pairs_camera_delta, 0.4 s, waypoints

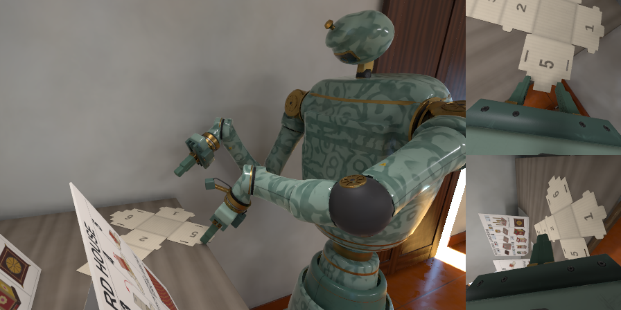R -165 52 822, -64 67 -38, 24 65 73, 0. L -64 219 746, -55 74 38, 33 -23 92, 50. Base. Camera 1205, 7 -96 -26

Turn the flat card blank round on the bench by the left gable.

R: position x=+0 y=-1 z=+0 rotation rx=-0.1 ry=-0.5 rz=+0.2 | L: position x=+0 y=+6 z=+2 rotation rx=+0.1 ry=-0.1 rz=-0.8 | base forward=+0 left=+0 turn_left=+0.0
